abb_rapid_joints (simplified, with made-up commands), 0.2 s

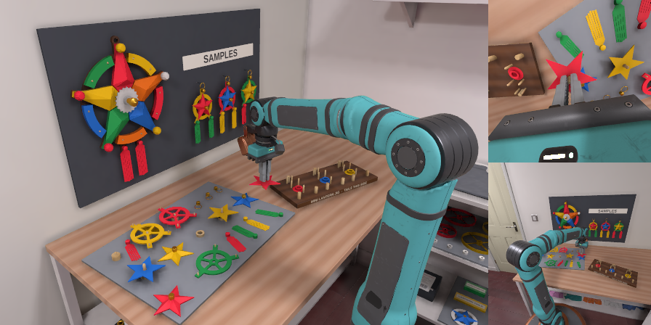R joints 38 -9 113 1 77 -11, 453 -299 126, 1 1 -100, 46 89 1, 7. Camera 85 719 708, 36 -82 -44, -92 -39 -1
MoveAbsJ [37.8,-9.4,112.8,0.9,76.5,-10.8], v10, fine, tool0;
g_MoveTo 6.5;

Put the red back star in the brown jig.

MoveAbsJ [45.0,-8.1,111.8,0.1,76.2,-13.4], v300, fine, tool0;
g_MoveTo 0.0;
